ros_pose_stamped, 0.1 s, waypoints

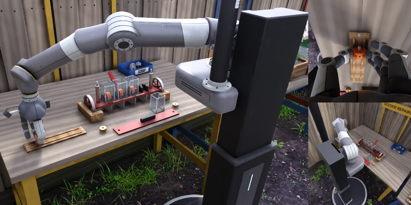R 395 648 39, 0 0 -100, 100 8 0, 34, tips 0 -31 175, 30 39 178, 0 26 178, -30 39 178. Base. Camera -634 756 719, 74 -48 -47, -52 -85 4
pose: {position: {x: 0.3954, y: 0.6480, z: 0.0394}, orientation: {x: -0.677, y: -0.736, z: 0.000, w: 0.002}}
gripper: {position: 0.0338}
thumb: {thumb_x: 0.0000, thumb_y: -0.0311, thumb_z: 0.1754}
index: {index_x: 0.0303, index_y: 0.0391, index_z: 0.1784}
middle: {middle_x: 0.0000, middle_y: 0.0260, middle_z: 0.1783}
ring: {ring_x: -0.0303, ring_y: 0.0388, ring_z: 0.1781}
base: {forward: 0.0000, left: 0.0000, turn_left: 0.000}

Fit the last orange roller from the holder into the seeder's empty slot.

pose: {position: {x: 0.3950, y: 0.6481, z: 0.0574}, orientation: {x: -0.680, y: -0.733, z: 0.000, w: 0.002}}
gripper: {position: 0.0194}
thumb: {thumb_x: 0.0000, thumb_y: -0.0240, thumb_z: 0.1733}
index: {index_x: 0.0303, index_y: 0.0394, index_z: 0.1784}
middle: {middle_x: 0.0000, middle_y: 0.0140, middle_z: 0.1747}
ring: {ring_x: -0.0303, ring_y: 0.0391, ring_z: 0.1781}
base: {forward: 0.0001, left: 0.0000, turn_left: 0.000}
